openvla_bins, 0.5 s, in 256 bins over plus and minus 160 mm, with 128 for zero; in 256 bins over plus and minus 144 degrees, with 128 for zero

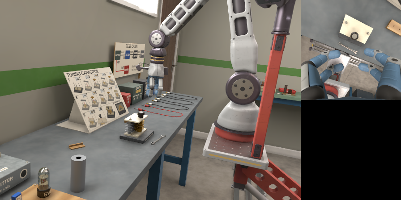R 12 -16 1162, -11 97 22, -11 -23 97, 53, tips 18 -30 131, 18 39 139, -18 26 131, -18 -26 131. Base. Camera 442, 9 -97 -22

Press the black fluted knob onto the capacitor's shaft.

130 125 127 128 128 128 160 128 122 138 128 137 130 128 137 139 128 119 139 128 128 128
